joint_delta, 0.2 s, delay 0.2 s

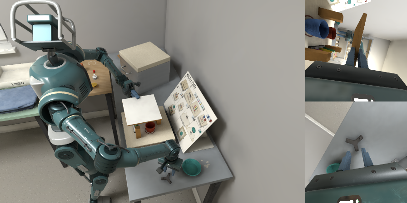R joints 84 59 -109 78 -88 66 -34, 491 -419 47, 1 0 -100, -79 62 0, 33. L joints 48 49 -80 120 60 5 -95, 405 -19 213, 35 -94 -1, 0 -2 100, 11. Torso joints 477. Base. Camera 289 -915 1038, 16 71 -69, 97 -22 0

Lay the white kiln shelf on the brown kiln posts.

R501502500502500501501500 L556448378381462617541489 B500500500
